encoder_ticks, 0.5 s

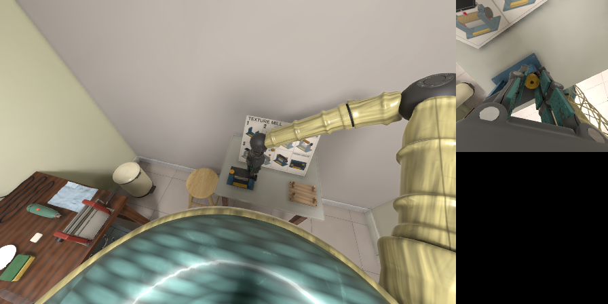R joints 103 21 48 113 87 52 137, 602 -11 121, 0 0 -100, -75 -66 0, 24. Torso joints 820. Camera 124 17 862, 60 15 -78, 24 -97 0
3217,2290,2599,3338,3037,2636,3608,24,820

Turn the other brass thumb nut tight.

3215,2292,2600,3339,3035,2637,3773,35,820
